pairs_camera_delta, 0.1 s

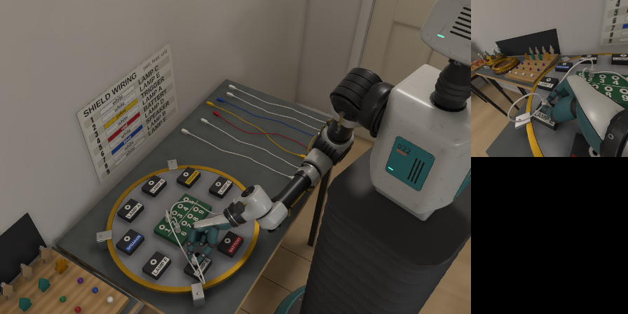R -107 272 1206, -31 95 -5, -93 -29 21, 0, tips 17 38 124, 16 58 126, 7 45 63, -10 43 56, -22 42 51. Base. Camera 1142, 0 -69 -72

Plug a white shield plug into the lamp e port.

position x=-1 y=+5 z=+9 rotation rx=+0.5 ry=+0.7 rz=-0.4 thumb thumb_x=+1 thumb_y=+25 thumb_z=-11 index index_x=+5 index_y=-27 index_z=-12 middle middle_x=+0 middle_y=+0 middle_z=+0 ring ring_x=+0 ring_y=+0 ring_z=+0 little little_x=+1 little_y=-1 little_z=+1 | base forward=+0 left=+0 turn_left=+0.0
